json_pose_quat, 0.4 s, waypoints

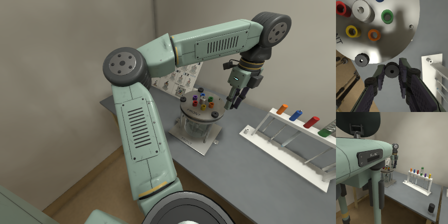R 666 -63 1032, -1 1 -100, 78 -62 -1, 25. Base. Head 22 45. Camera 232 30 1351, 66 26 -70, 37 -93 0
{"arm": {"position": [0.666, -0.063, 1.032], "rotation": [0.005, -0.901, -0.435, 0.003], "gripper": 0.025}, "base": [0.000, 0.000, 0.000], "head": [0.378, 0.778]}

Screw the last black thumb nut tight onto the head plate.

{"arm": {"position": [0.731, -0.030, 1.034], "rotation": [0.001, -0.763, -0.646, 0.000], "gripper": 0.015}}
